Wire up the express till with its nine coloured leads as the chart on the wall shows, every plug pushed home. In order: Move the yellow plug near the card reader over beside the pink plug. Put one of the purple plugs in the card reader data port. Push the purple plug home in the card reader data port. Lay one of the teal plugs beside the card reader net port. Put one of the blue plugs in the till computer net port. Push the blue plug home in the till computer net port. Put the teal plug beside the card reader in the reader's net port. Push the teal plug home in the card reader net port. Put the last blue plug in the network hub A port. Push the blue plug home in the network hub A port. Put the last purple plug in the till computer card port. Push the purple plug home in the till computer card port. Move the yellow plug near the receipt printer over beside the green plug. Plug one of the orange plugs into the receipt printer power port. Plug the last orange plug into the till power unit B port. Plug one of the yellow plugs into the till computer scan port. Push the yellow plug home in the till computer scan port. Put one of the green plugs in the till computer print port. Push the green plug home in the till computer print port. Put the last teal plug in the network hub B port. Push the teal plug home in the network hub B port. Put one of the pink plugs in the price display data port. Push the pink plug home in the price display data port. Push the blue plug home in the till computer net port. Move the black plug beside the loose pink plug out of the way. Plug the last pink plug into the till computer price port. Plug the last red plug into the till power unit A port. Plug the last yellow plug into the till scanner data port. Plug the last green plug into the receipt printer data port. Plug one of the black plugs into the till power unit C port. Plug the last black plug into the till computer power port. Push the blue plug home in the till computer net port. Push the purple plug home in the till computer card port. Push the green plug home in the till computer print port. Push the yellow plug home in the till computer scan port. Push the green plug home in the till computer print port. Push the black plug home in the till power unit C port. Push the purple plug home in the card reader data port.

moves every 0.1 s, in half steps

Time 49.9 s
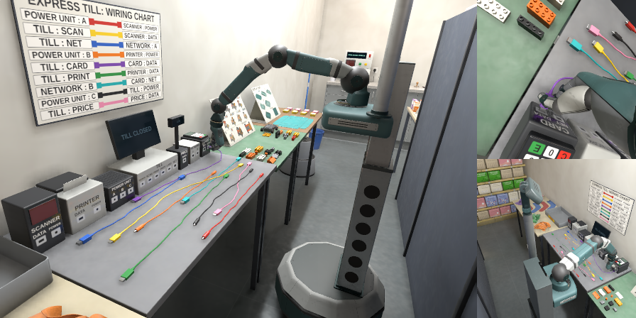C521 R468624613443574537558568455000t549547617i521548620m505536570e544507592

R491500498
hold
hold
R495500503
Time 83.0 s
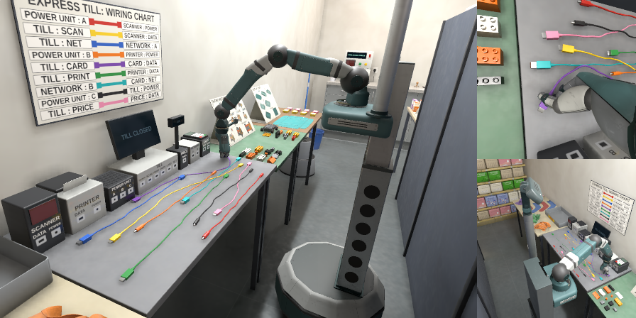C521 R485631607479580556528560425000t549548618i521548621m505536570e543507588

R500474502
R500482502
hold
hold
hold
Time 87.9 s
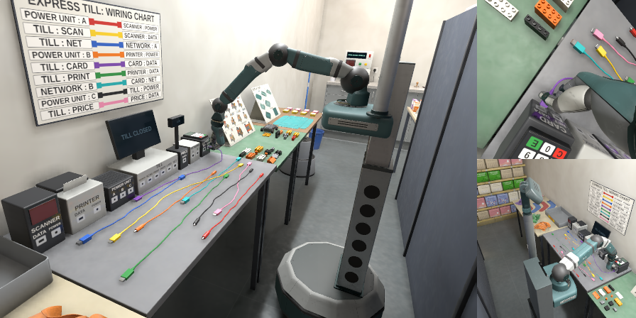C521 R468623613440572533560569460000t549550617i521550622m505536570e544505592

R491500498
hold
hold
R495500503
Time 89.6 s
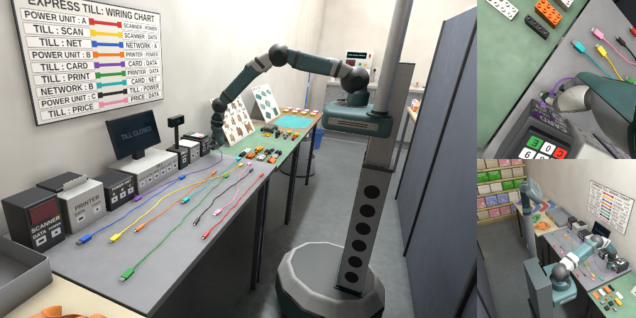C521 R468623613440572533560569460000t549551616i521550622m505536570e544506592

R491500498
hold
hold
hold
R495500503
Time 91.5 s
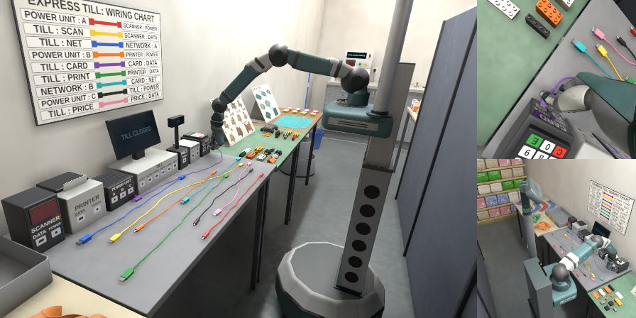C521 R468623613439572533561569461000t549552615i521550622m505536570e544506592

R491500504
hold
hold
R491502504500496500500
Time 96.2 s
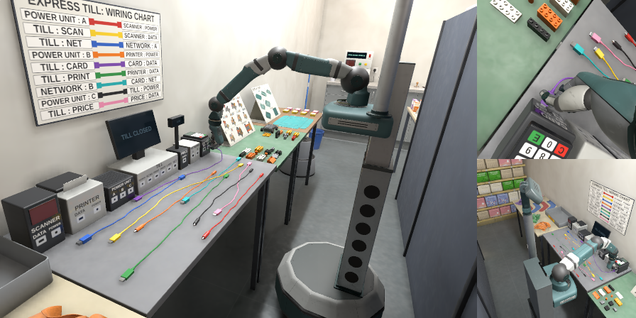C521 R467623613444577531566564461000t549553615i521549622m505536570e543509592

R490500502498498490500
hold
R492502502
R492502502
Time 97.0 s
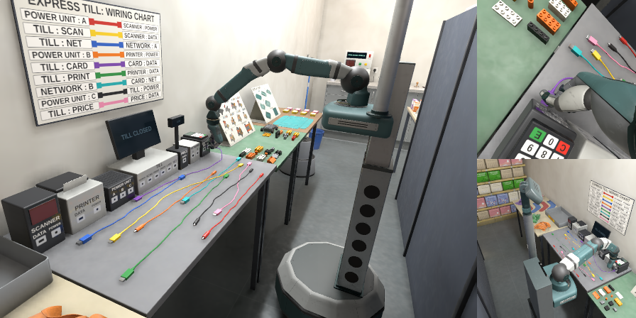C521 R467623614448580530569560460000t549553615i521549622m505536570e543512592

hold
R491504504
R490504502
R490502502
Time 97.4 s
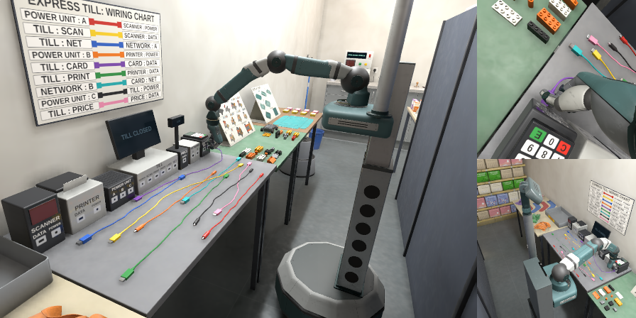C521 R467623614448580530569560460000t550554614i521549621m505536570e543513592

hold
hold
R493502504
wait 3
R490502502
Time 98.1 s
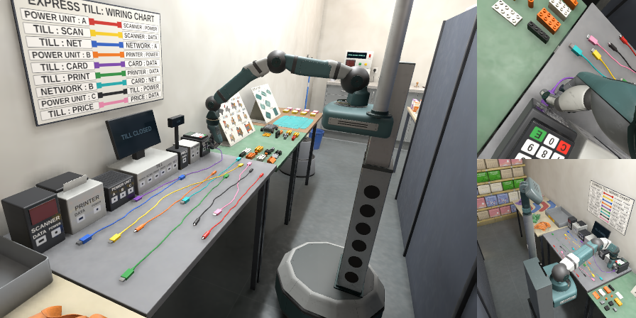C521 R467623614448580530569560460000t550554614i521549622m505536570e543513592

hold
R491500504
hold
R494502508
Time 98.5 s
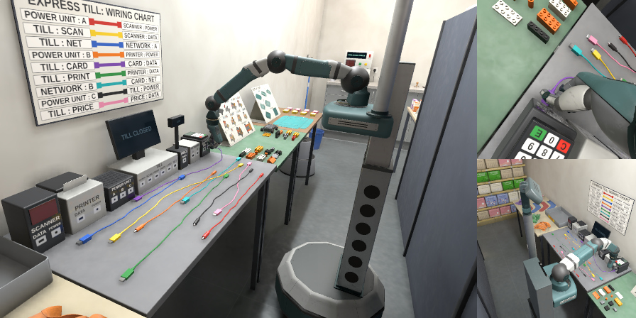C521 R467623614448580530569560460000t550555614i521550622m505536570e543513592

hold
R491504506
R491504504
R490504502
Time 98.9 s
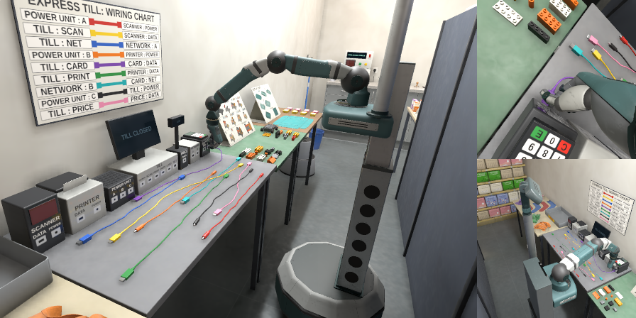C521 R467623614448580530569560460000t549555614i521549622m505536570e543513592

hold
R491502504
hold
hold
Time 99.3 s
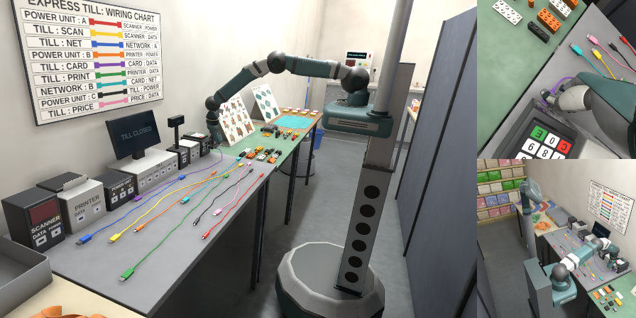C521 R467623614448580530569560460000t550555614i521549622m505536570e543513592

R496500501
R500500500
R500502500
hold
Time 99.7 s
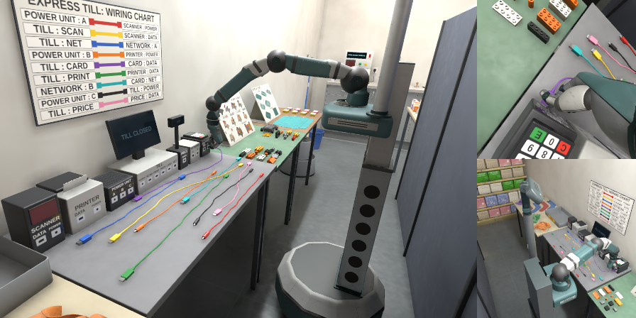C521 R467623614448580530569560460000t549554614i521549621m505536570e543512592

R498500500
hold
Rt500500501
Rt501500500
hold
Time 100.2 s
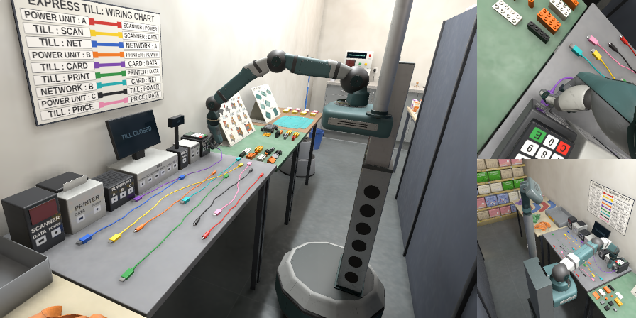C521 R467623613447580530569560460000t552554614i521548621m505536570e543512592

Rt501500499
Rt502500499i500498499
Rt502500499
Rt502500500
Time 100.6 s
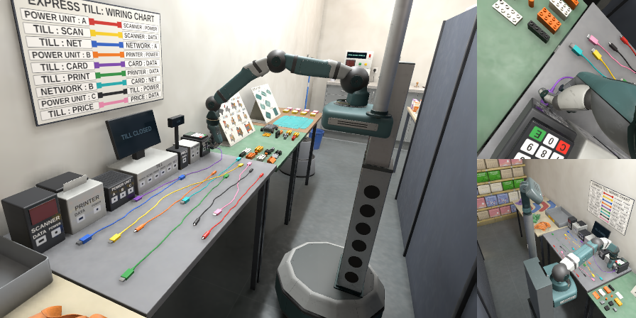C521 R467623613447580530569561461000t554554613i521547621m505536570e543512592

Rt503501499
Rt504501499i500498500
Rt504501498i500498499
Rt503501498
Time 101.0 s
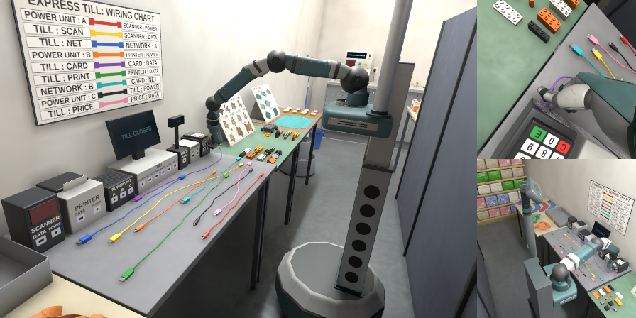C521 R467623613447580530569561461000t558555612i522546620m505536570e543512592

Rt503501498
Rt503500498i500499500
Rt503500498i500499500
Rt503500499
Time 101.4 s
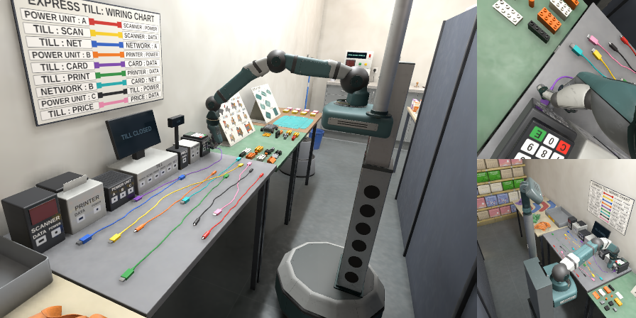C521 R467623613447580530569561461000t562555609i521544620m505536570e543512592

R503500495t502500499i500499499
R508502490i500499499
R518502489
R527504491
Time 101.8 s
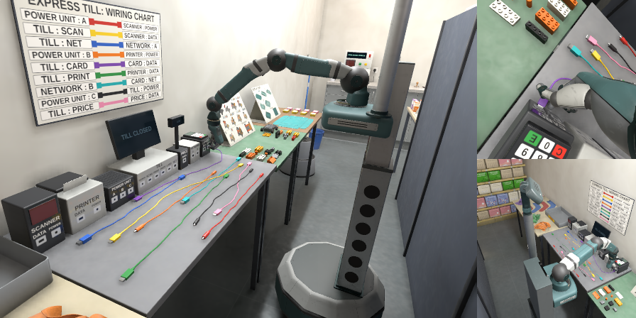C521 R469624612447580530569561461000t564555609i521543619m505536570e543510591

R529504493
R529504493
R528504497
R521502503
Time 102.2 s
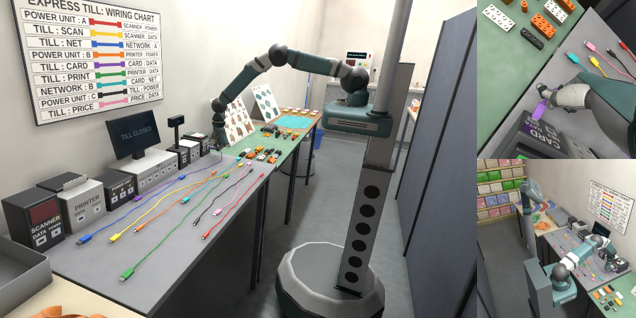C521 R475625611447579530569561461000t564555608i521543619m505536570e544505591

R511500503
R504500501
hold
hold
Rt491500503i499502501
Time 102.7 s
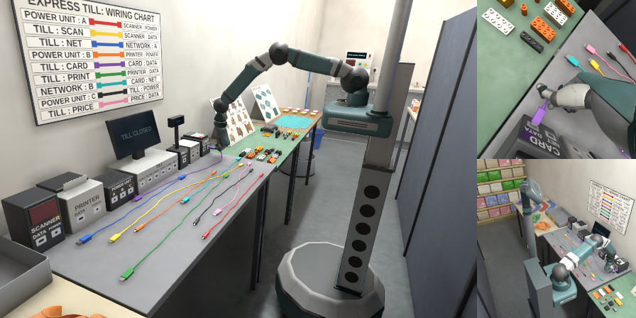C521 R476625611447580530569561461000t564555608i521543619m505536570e545504591

Rt490498505
Ri499502501
hold
hold
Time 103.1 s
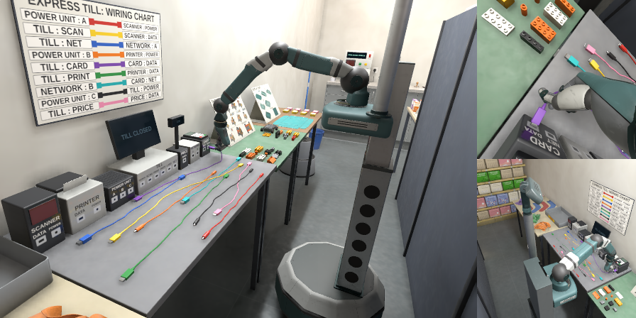C521 R476625611447580530569561461000t554553613i520545620m505536570e545504591

hold
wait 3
R497504505
R494506508
R492506508
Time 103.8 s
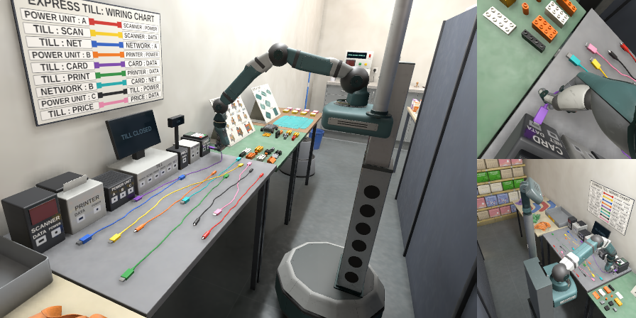C521 R476625612447580530569561461000t554553613i520545620m505536570e544505592

R493502506
R492496502
R492492500
R492490500
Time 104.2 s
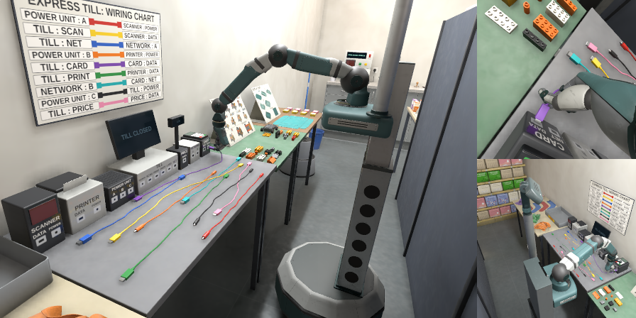C521 R474625612447580530569560461000t554553613i520548621m505536570e544506592

R490490500i500496498
R488492503i500493496
R487496505i499490494
R485498508i498486492
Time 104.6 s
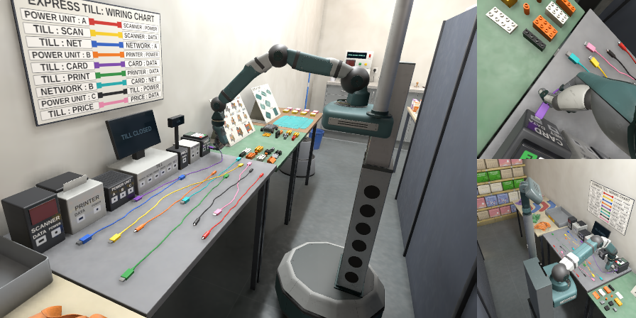C521 R473624612448580530570560460000t554553613i521549621m505536570e544506592

R484498508i498483490
R482496509i499480488
R480494509i497479487
Ri497479486
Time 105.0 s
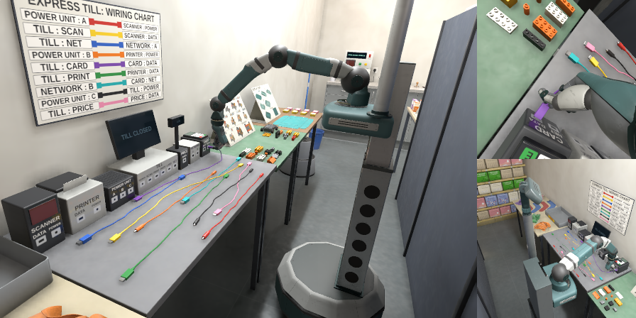C521 R473623612448580530570560460000t554553613i521547620m505536570e544507592

Ri497479486
R482498509i498480486
hold
R482496509i499481488
R488496503
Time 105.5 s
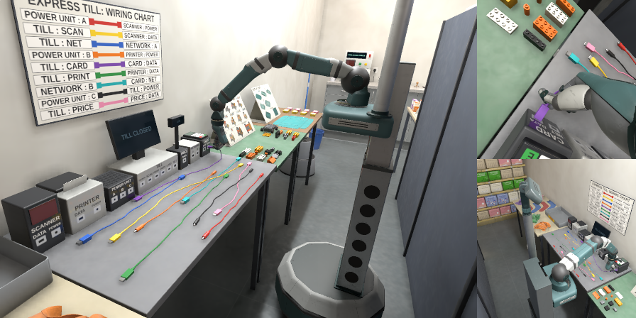C521 R473624612449580530570559460000t554553613i520545619m505536570e544507592

R497496497i500482489
R502494493i500484490
R504490493i500491494
R512482491i500510506
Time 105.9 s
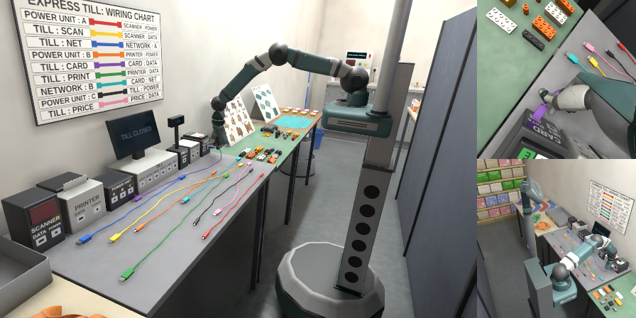C521 R474623611447580530569561460000t554553613i520528610m505536570e544504591

R512466491i500515509
R518460491500502500500i501514508
R525462492500504500500
R530470488500510498500
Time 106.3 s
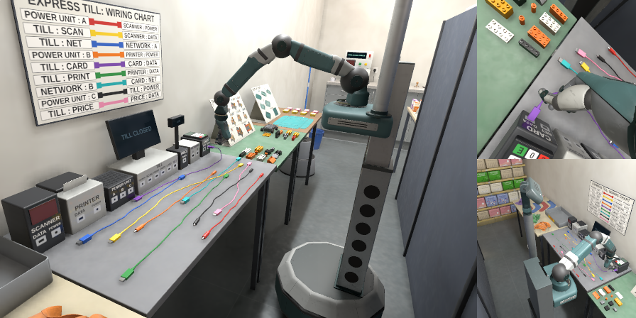C521 R477616609447579530568561460000t554553613i520543618m505536570e547495590

R535482483500518498500
R537494476500532500500
R538502472500546500500
R529504474500554500500
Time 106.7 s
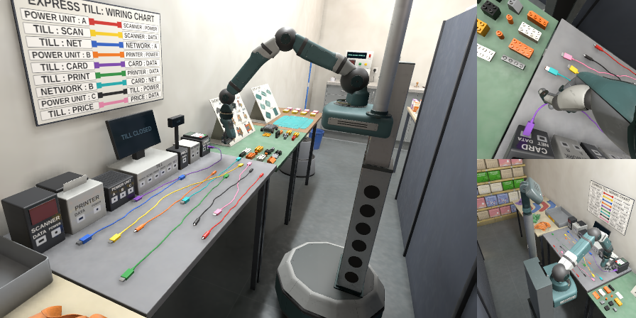C521 R485613605454579539560561448000t554553613i521545619m505536570e550489587

R516502480500560500500
R508502484500572498500
R508502484500580498500
R508506482500582500500
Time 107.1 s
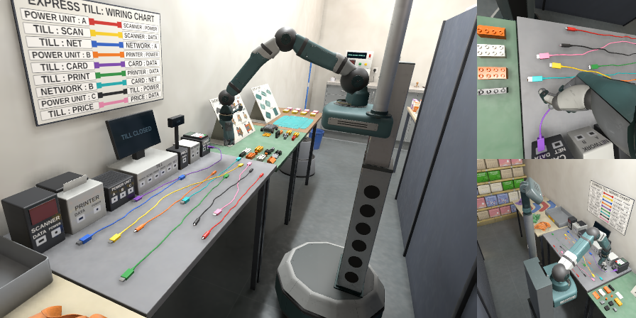C521 R489613601483580558523560424000t554553613i521545619m505536570e549490585

R510510483500582500500
R514518482500578500500
R516524484500570500500
R515522486500556500500
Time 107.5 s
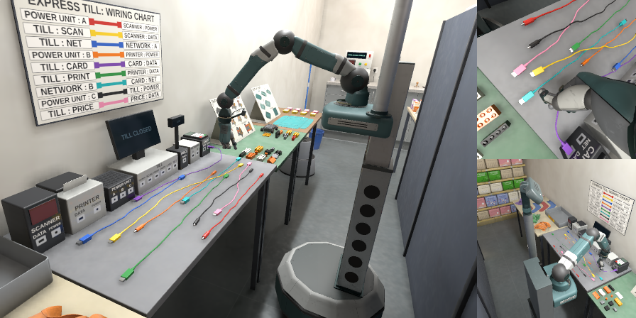C521 R494617597517580558478560423000t554553613i521545619m505536570e547493584

R512518491500540500500
R507510496500522502500
hold
R500498500500500500500
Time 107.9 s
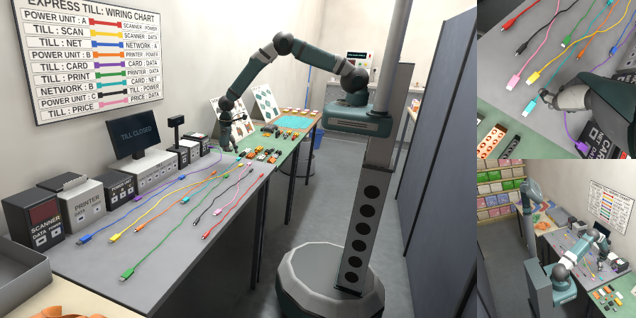C521 R496619596527580554463560429000t554553613i521545619m505536570e547494584

hold
hold
Rt494501501
Rt500502499
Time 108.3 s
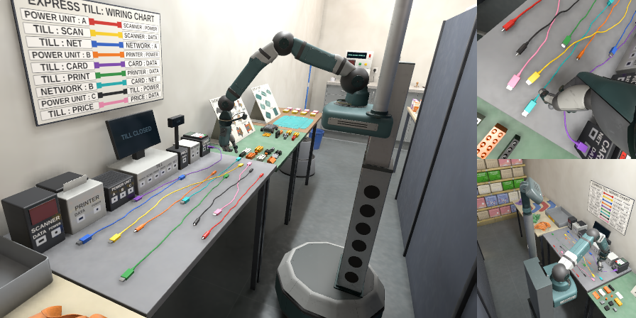C521 R496619596527580554464560429000t551554614i521545619m505536570e547494584

hold
hold
hold
hold
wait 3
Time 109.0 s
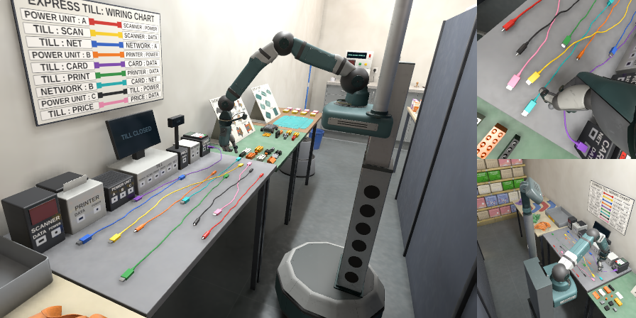C521 R496619596527580554464560429000t554555612i521545619m505536570e547494584

R509512510t500498501
R516524521
R521532528t500498501
R526536531
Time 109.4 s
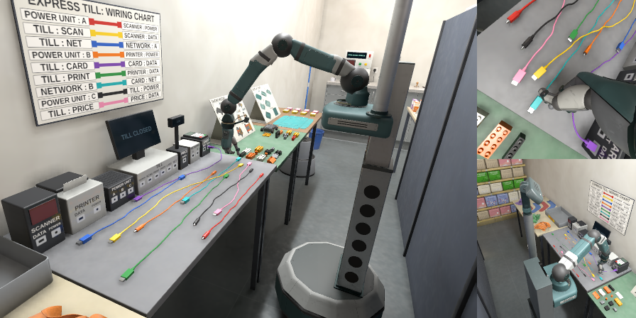C521 R498623599527580554464560429000t554554613i521545619m505536570e547495586

R523534525
R513530517t500499500
R506526507
R502522501
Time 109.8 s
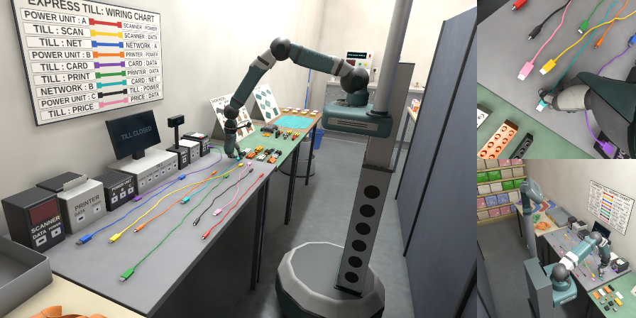C521 R502631603527580554464560429000t554553613i521545619m505536570e546499589

R502516500
R506512499
Rt500501500i500501500
R502502500t500498501
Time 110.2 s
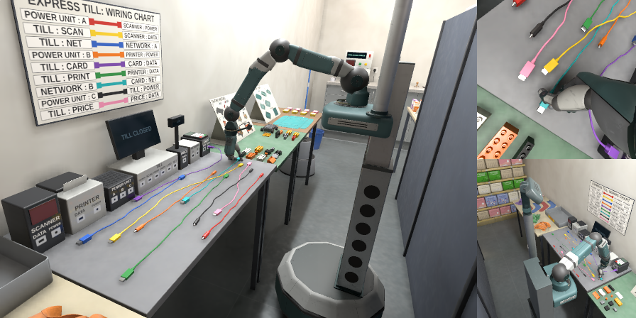C521 R502633603527580554464560429000t554552613i521545619m505536570e545501589

Rt500495501i499502501
Rt501494502
Rt490494505
Rt488502503i500499500
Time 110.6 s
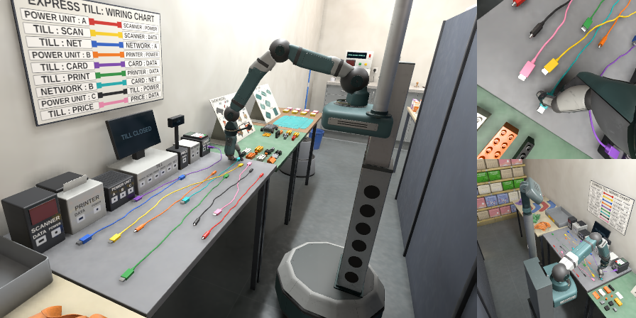C521 R502633603527580554464560429000t550546617i520546620m505536570e545501589

Rt488504502
Rt488507500i501498499
Rt488508500i501496498
Ri500495497
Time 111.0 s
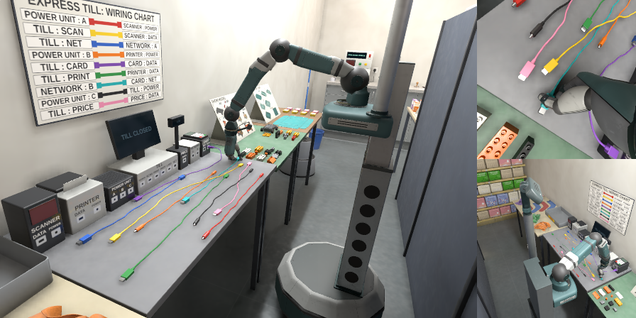C521 R502633603527580554464560429000t548546618i521547621m505536570e545501589

Rt488509499
Rt491507500i500496498
hold
hold
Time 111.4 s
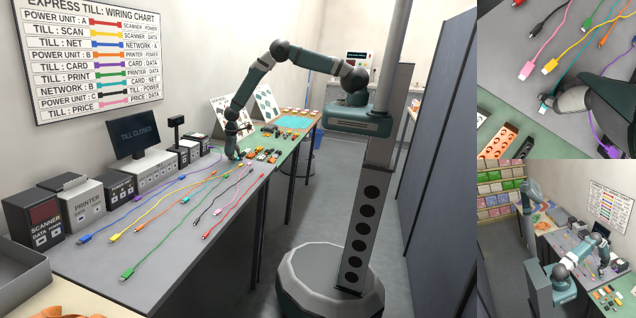C521 R502633603527580554464560429000t549546618i521547620m505536570e545501589

hold
hold
R500500500
R500490500
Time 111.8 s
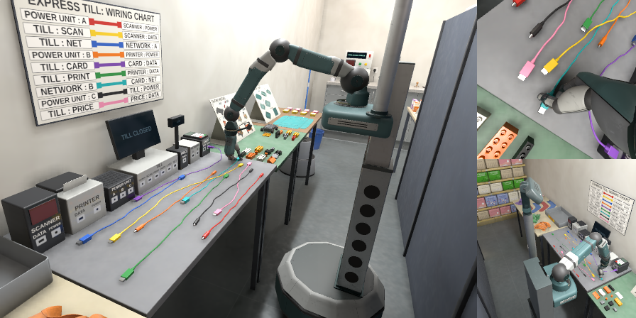C521 R502633603527580554464560429000t549546618i521547620m505536570e545501589

R500478500
R500472500
R500472500
R500482500
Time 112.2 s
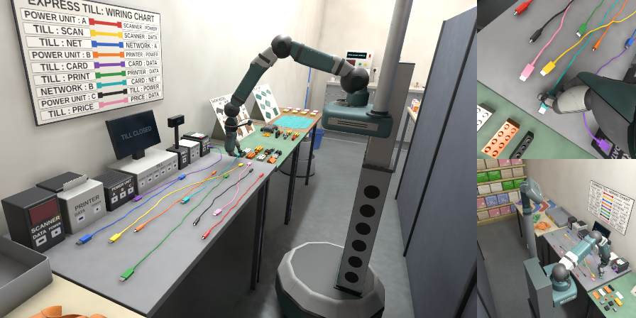C521 R502627603527580554464560429000t549546618i521547621m505536570e546497589

hold
R500500500
hold
R501498504
R509492520500496500500
